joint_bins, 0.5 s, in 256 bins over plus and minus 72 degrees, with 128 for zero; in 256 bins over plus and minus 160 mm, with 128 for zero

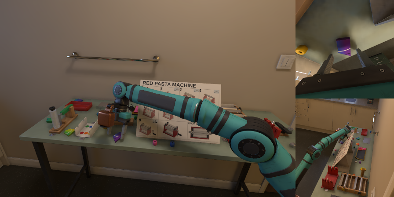R joints -41 44 46 22 92 -96, 755 711 867, -28 25 -93, -68 -73 0, 71. Base. Camera 119 751 1343, 87 -28 -41, -29 -96 3

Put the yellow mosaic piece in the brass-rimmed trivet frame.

123 132 100 100 134 127 166 128 128 128
